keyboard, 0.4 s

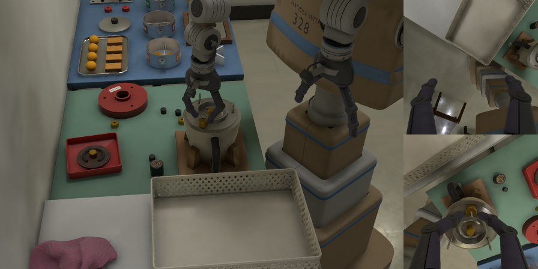R 2 911 1144, 0 100 0, -91 0 42, 27, tips 0 -22 146, 0 22 146. L 256 722 911, 0 100 0, -63 0 78, 126, tips 0 75 146, 0 -74 147. Base. Camera 1103, 0 65 76, 100 0 0

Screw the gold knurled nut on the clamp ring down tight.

R> r1 w1 x10 thumb 0 4 0 index 0 -5 0
